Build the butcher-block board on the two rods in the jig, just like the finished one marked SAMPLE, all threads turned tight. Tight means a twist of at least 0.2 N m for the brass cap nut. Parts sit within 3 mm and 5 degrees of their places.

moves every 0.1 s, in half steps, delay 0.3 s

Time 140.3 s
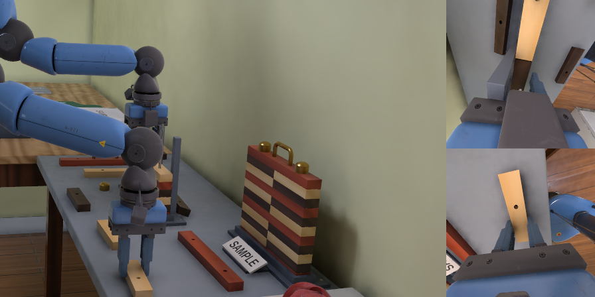C513 R470625534500600500405500470029e394544545 L461601647502600502407502463044e380537647

R496454522500518500500 L500426500
R493460546500536500500 L500420500
R492466563500548500500 L498428501500498500500
R490468573500556500500 L498442504
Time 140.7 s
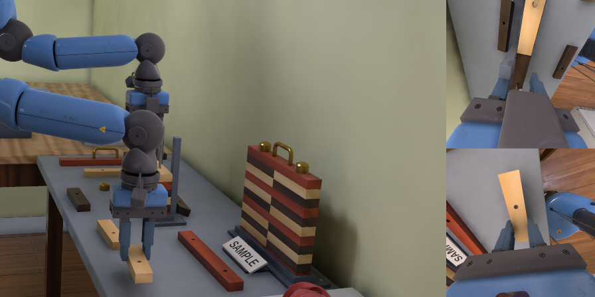C513 R470617535500600500403500474029e392545545 L462591647502600502407503463044e380537647

R488468577502562499500 L499456517500494500500
R489466579502564499500 L498464537498484501500
R489466579500562500500 L495468558498474501500
R489466579500562500500 L495472576498468501500
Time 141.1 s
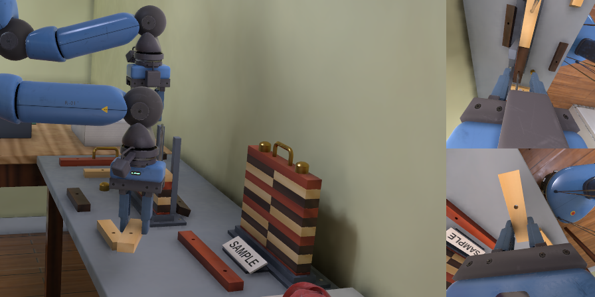C513 R467609551501600500402501518029e387545547 L461575648503600502408503460044e382536647

R489464579502562499500 L496478586498464501500
R489464579502562499500 L497484591498462501500
R491466577503562500500 L498490592500460500500
R492466579503562500500 L500492591500460500500
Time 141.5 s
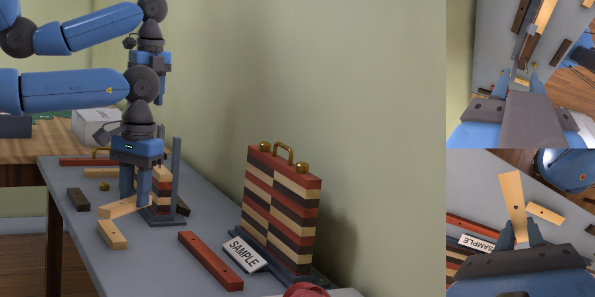C513 R465602566501600499418501557029e387545548 L460570662502600501418502443044e383535651

R492464579502562499500 L500494591500462500500
R491466577502562499500 L501494589500462500500
R491466577502562499500 L500492591500462500500
R488466577502564499500 L500492591501462502500
